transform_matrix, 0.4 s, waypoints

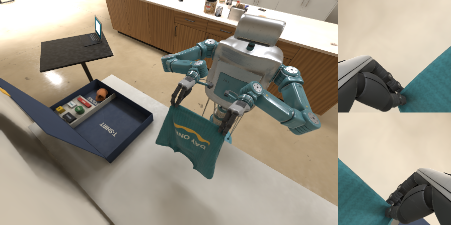R 623 -103 480, 74 0 -67, 67 0 74, 0, tips 12 37 125, 21 50 125, 3 52 126. L 622 116 479, 74 0 -67, -67 -1 -74, 0, tips 15 -35 125, 22 -48 125, 3 -49 127. Base. Camera 1000 141 980, -50 -37 -78, -61 79 1
right matrix: -0.004 0.669 0.743 0.623 1.000 0.002 0.004 -0.103 0.001 0.743 -0.669 0.480; gripper: 0.000; thumb: 0.012 0.037 0.125; index: 0.021 0.050 0.125; middle: 0.003 0.052 0.126
left matrix: 0.007 -0.669 0.743 0.622 -1.000 -0.006 0.005 0.116 0.001 -0.743 -0.669 0.479; gripper: 0.000; thumb: 0.015 -0.035 0.125; index: 0.022 -0.048 0.125; middle: 0.003 -0.049 0.127
base: 0.000 0.000 0.000

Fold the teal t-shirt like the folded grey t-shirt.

right matrix: -0.005 0.669 0.744 0.623 1.000 0.002 0.005 -0.103 0.002 0.744 -0.669 0.480; thumb: 0.018 0.067 0.111; index: 0.019 0.031 0.116; middle: 0.005 0.041 0.120
left matrix: 0.007 -0.668 0.744 0.622 -1.000 -0.005 0.006 0.115 0.000 -0.744 -0.668 0.480; thumb: 0.019 -0.067 0.111; index: 0.019 -0.031 0.116; middle: 0.005 -0.037 0.119
base: -0.015 0.061 0.000
